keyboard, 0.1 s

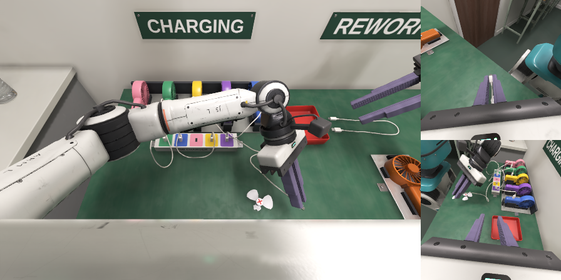R 367 332 290, -70 71 0, 0 1 100, 38. L 209 439 107, 38 73 -57, -67 -22 -71, 11. Base. Head 0 58. Camera 529, 0 85 53, 100 0 0

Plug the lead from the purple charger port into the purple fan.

L> a4 r10 w7 k2 q6 j4 x11
